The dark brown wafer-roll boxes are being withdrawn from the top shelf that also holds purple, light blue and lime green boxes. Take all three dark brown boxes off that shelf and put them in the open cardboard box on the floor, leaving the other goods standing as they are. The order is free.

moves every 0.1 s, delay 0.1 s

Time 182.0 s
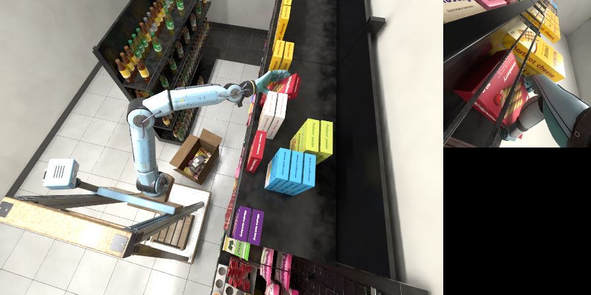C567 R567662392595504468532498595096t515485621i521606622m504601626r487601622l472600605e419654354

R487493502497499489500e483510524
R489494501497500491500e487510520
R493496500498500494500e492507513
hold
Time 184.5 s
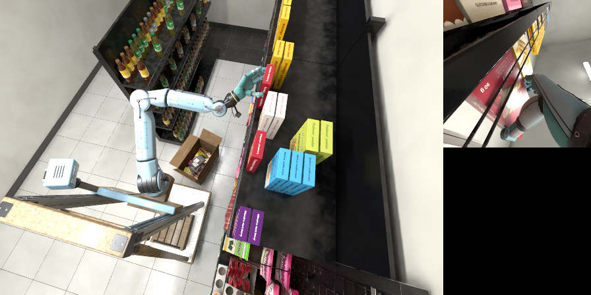C567 R547660398577442475529498596096t515485621i522607622m504601626r488601622l472600605e402686394

hold
Rt499503501i500499501m500494501r500498500
Rt499500500i500500501m500499500r500500501
Rt500499500i500500499m500501500r500501500
Rt500499499i500499499l500501499
Ri500500499m500501500r500501500
Rt499499499i500502499m500501500r500502500l500502499
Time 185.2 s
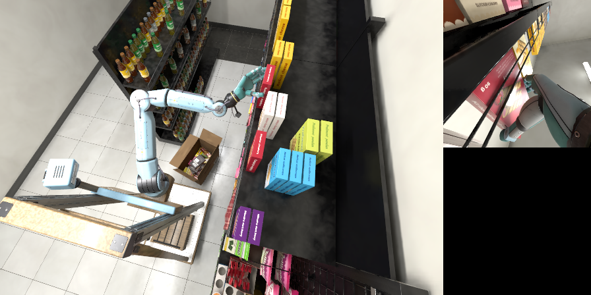C567 R547660398577442475529498596096t516483620i522608621m504603626r488602622l472600604e402686394

Rt500495498i500506497m500505499r500505498l500505497
Rt499491496i500510494m500511495r500510495l500509494
Rt502492496m500513493r500514492l500512491
Rt500496497m500511493r500511494l500510493
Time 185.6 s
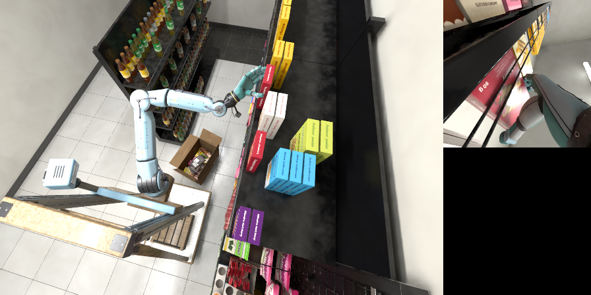C567 R547660398577442475529498596096t516478618i522615618m504609624r488608620l472606601e402686394

Rt499500499i499501500l500506495
hold
R499499499501500501500r500501499
R498498499501500504500
